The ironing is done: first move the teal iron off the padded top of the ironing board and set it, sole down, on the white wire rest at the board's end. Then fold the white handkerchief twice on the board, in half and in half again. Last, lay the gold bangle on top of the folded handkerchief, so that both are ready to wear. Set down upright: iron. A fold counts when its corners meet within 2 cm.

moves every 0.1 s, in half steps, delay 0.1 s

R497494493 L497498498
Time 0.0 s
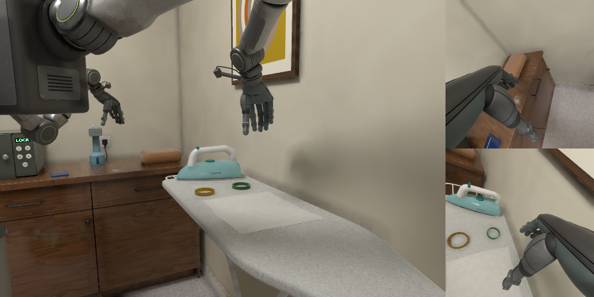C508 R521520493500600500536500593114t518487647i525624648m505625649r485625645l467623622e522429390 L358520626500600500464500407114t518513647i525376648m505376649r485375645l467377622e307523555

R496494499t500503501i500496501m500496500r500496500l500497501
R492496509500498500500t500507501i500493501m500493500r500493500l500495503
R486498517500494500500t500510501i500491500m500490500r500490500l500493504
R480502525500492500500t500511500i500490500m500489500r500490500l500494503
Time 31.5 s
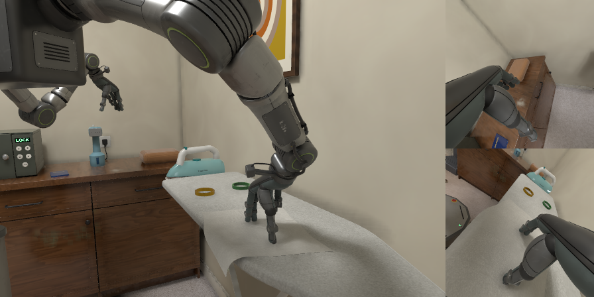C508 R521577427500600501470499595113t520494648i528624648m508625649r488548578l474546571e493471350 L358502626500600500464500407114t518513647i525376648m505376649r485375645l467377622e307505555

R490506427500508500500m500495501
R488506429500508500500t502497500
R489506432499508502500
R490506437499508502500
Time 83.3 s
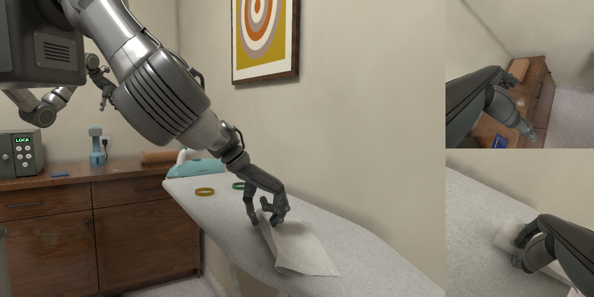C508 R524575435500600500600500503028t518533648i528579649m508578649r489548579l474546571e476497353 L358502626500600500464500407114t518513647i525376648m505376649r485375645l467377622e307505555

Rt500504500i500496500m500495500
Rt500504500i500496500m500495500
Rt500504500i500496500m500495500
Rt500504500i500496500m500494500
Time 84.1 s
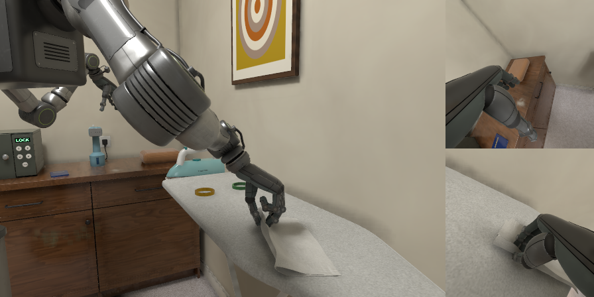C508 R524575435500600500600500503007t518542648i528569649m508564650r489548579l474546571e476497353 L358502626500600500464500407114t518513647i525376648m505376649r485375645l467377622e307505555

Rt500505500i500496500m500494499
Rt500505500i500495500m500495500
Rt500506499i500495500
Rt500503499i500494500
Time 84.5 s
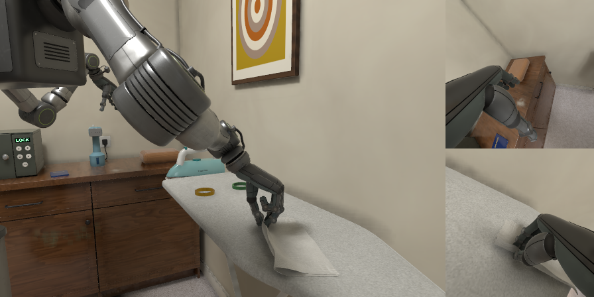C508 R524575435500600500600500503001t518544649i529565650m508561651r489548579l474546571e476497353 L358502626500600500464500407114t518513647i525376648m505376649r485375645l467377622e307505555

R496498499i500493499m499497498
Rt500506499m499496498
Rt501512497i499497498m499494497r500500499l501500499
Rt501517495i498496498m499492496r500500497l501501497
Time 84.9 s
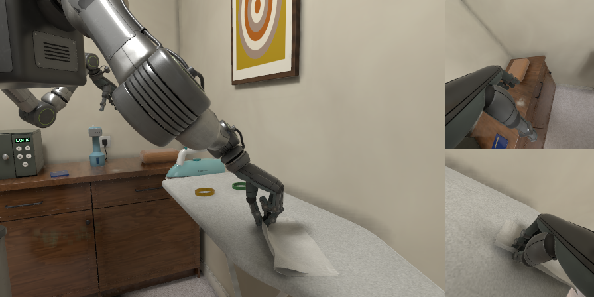C508 R524575435500600500600500503000t518543650i529561650m508561651r489548579l474546571e476497353 L358502626500600500464500407114t518513647i525376648m505376649r485375645l467377622e307505555

R498498499t502520493i497493497m499489494r500500496
Rl501500497
Rr500500496l501500497
hold
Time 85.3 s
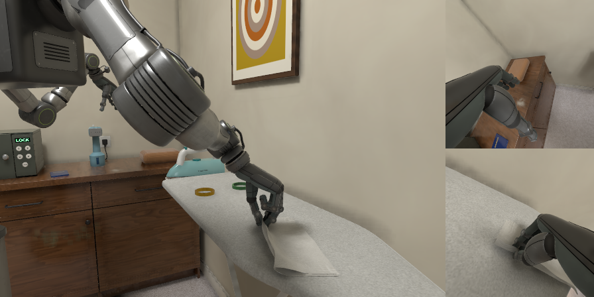C508 R524575435500600500600500503000t518544649i529562650m509561651r489548575l475547567e476497353 L358502626500600500464500407114t518513647i525376648m505376649r485375645l467377622e307505555

R496498499r500500497l500500497
Rr499501497l500500497
Rr499501497
R496498499r500501497l500501498
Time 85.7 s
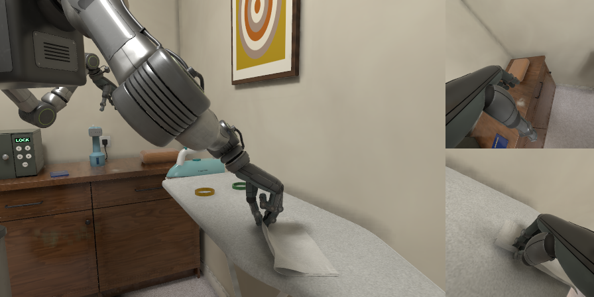C508 R524575435500600500600500503000t518544649i529562650m509561651r488548571l475547564e476497353 L358502626500600500464500407114t518513647i525376648m505376649r485375645l467377622e307505555

Rr500501497l500501498
R494498498
Rr499502498l500501499
Rl500501499
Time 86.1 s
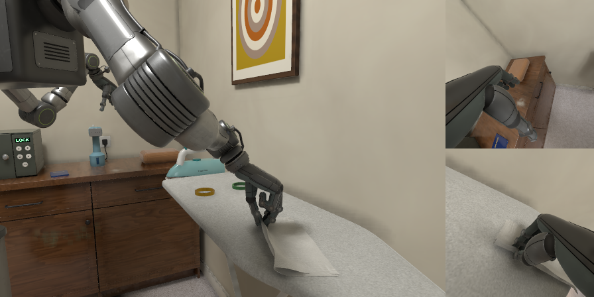C508 R523575435500600500600500503000t518544649i529562650m509561651r488549568l474548561e475497353 L358502626500600500464500407114t518513647i525376648m505376649r485375645l467377622e307505555

R496498499l500501499
Rr500502499
R496498499
hold
R494498498499500497500
R491498499500500493500
R487498498501500484500
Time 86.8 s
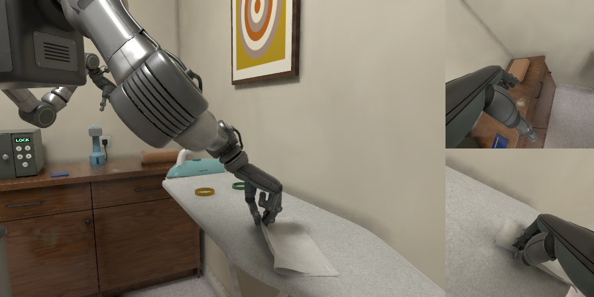C508 R523575435500600500600500503000t518544649i529562650m509561651r488552566l474549560e475498353 L358502626500600500464500407114t518513647i525376648m505376649r485375645l467377622e307505555

R482498497501500474500
R478498497501500467500
R475498497500500461500
R474500499501500460500
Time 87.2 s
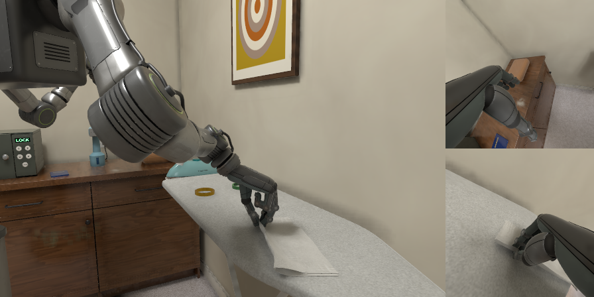C508 R521575435512599500599488503000t518544649i529562650m509561651r488552566l474549560e465504352 L358502626500600500464500407114t518513647i525376648m505376649r485375645l467377622e307505555

R474500499501500457500
R476500500501500460500
R477500498501500464500
R481500499500500471500
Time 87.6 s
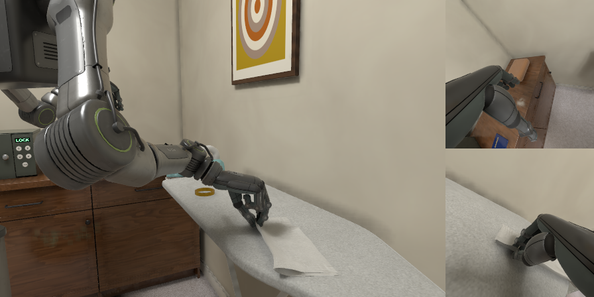C508 R519575435534594501594466503000t518544649i528562650m509560651r488552566l474549560e446514354 L358502626500600500464500407114t518513647i525376648m505376649r485375645l467377622e307505555

R487500498501500481500
R493500500501500488500
hold
hold
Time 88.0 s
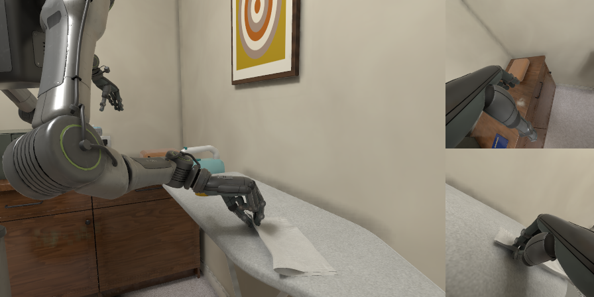C508 R517575435546589501589454503000t518544649i528562650m509560651r488552566l474549560e435519356 L358502626500600500464500407114t518513647i525376648m505376649r485375645l467377622e307505555

hold
hold
R497496498t501513496i499499499m498496497r500499501l500500501
R494496498t500486502i502524504m500523503r500497503l501498503
R492494497t500455501i502548503m501550502r500497509l501498506
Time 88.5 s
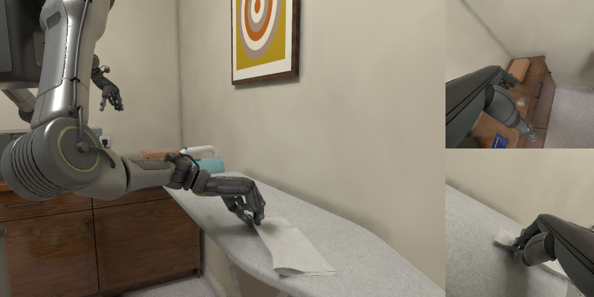C508 R517575435547588501588453503000t518544649i528562650m509561651r488551566l474549560e434519356 L358502626500600500464500407114t518513647i525376648m505376649r485375645l467377622e307505555

R491494499t500445499i501550500m499554500r500498506l501498509
R489498498t501448496i498533496r500499504
R489506495t501443490i498519496m498520496r500500502
R490510493t502442486r500500502l500500502
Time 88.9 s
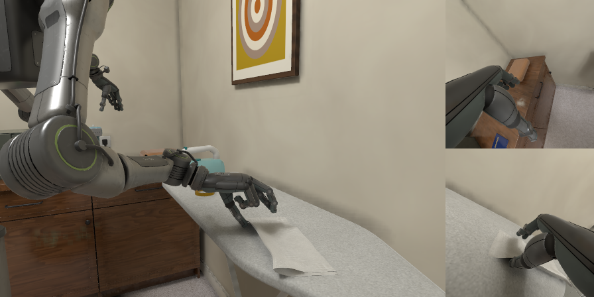C508 R516572435547588502588453503072t518523652i529611652m508615651r488548574l474547569e434518355 L358502626500600500464500407114t518513647i525376648m505376649r485375645l467377622e307505555

R490510493t502443483r500500502
R488496492t502446481r500500503
R488478492500500500500t502450480
R497468493498492503500t500461481r500500502l501500500
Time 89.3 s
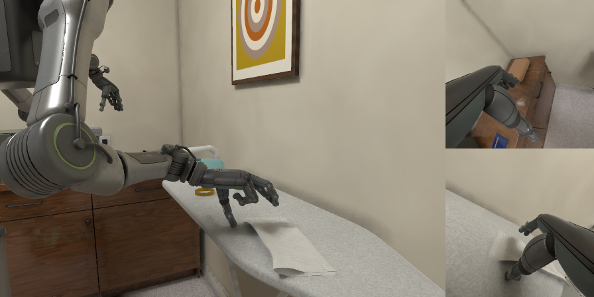C508 R515569436546589502589454503113t518493649i529623649m507624649r488548577l474547571e434518354 L358502626500600500464500407114t518513647i525376648m505376649r485375645l467377622e307505555

R513456499495482507500t500488492
R520462502493472514500t499517510
R527478504491464520500t499524513
R531492504490460525500t499523511
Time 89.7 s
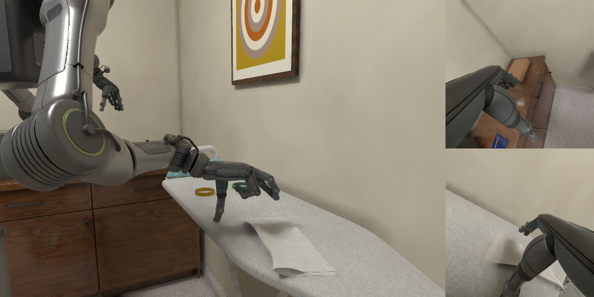C508 R515565435542591503590458511114t519464636i529623649m507624649r488548578l475547571e442512349 L358502626500600500464500407114t518513647i525376648m505376649r485375645l467377622e307505556

R534498504489458526500t499513505
R537502506489458526500
R538504505489458526500
R540506506489458526500
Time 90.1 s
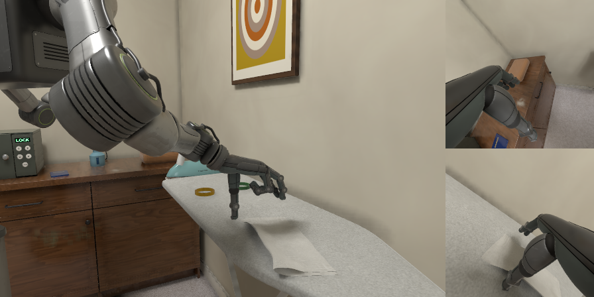C508 R521565436527596505590473534114t518486647i529623649m507624649r488548578l475547571e463495343 L358502626500600500464500407114t518513647i525376648m505376649r485375645l467377622e307505556

R540506506489458526500
R537504506491458528500
R537504503491460528500
R533502501492462526500
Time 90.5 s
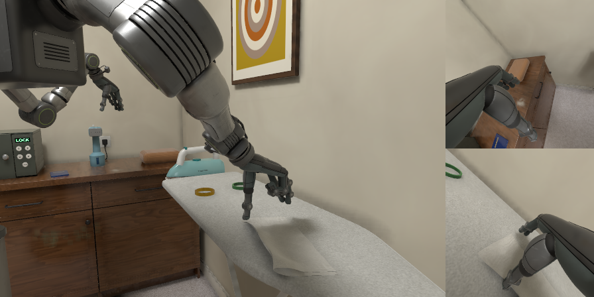C508 R527567437511599503582489557114t518487647i529623649m507624649r488548578l475547571e482478344 L358502626500600500464500407114t518513647i525376648m505376649r485375645l467377622e307505556

R530500499491464523500
R526500498492466522500
R522500496494470520500
R518500495495472518500
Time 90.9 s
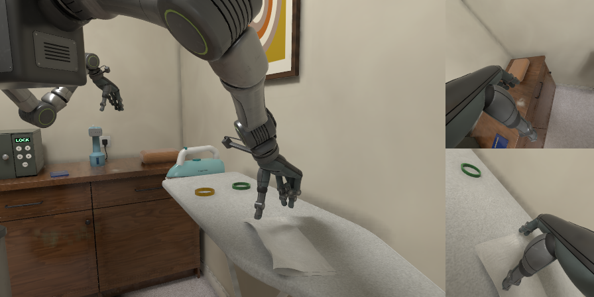C508 R531568437496600498568504573114t518487647i529623649m507624649r488548578l475547571e494467349 L358502626500600500464500407114t518513647i525376648m505376649r485375645l467377622e307505555

R516500491494472515500
R518500488496470512500
R519500484499468509500
R516498477502468504500
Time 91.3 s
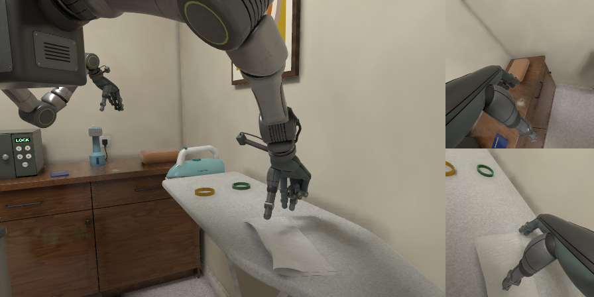C508 R534568436488599494554512583114t518487647i529623649m507624649r488548578l475547571e499464353 L358502626500600500464500407114t518513647i525376648m505376649r485375645l467377622e307505555

R513498467504468501500
R510498461505468496500
R507498454506468495500
R505496450507468493500
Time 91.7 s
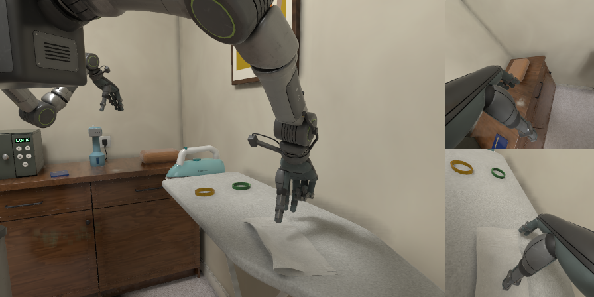C508 R537569431487599493538512592114t518487647i529623649m507624649r488548578l475547571e500461353 L358502626500600500464500407114t518513647i525376648m505376649r485375645l467377622e307505555

R502494448509470494500
R500494444509470494500
R499494441507468493500
R499494438507466493500
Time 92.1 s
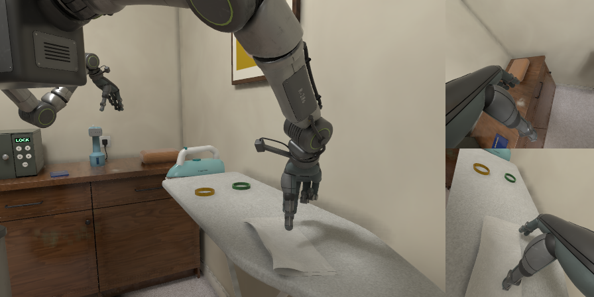C508 R538568423492600495521506597114t518487647i529623649m507624649r488548578l475547571e499458351 L358502626500600500464500407114t518513647i525376648m505376649r485375645l467377622e307505555

R499492434507464493500
R500492427510462492500
R501492432510464492500
R498494443509470494500
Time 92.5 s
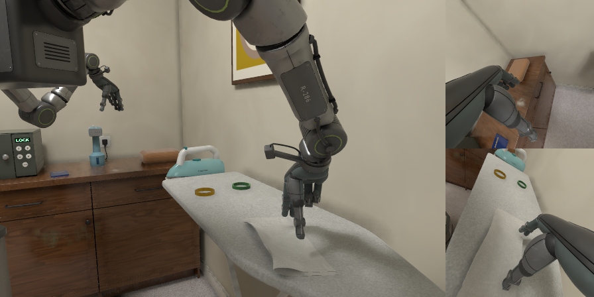C508 R539568413497600498502502600114t518487647i529623649m507624649r488548579l475547571e498455349 L358502626500600500464500407114t518513647i525376648m505376649r485375645l467377622e307505556

R499496463505480496500
R498496479
hold
R497496498500498500500
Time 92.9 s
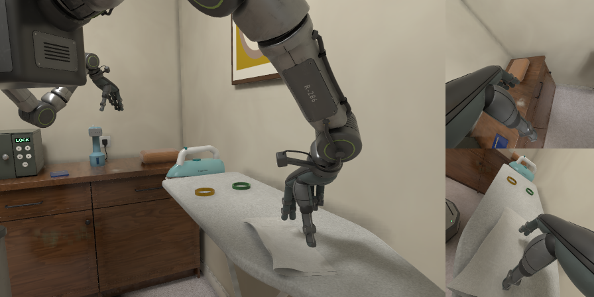C508 R539567405499600502488498599114t518487647i529623649m507624649r488548579l475547571e497454348 L358502625500600500464500407114t518513647i525376648m505376649r485375645l467377622e307505556

hold
hold
R496516499
R494534498
R493546500
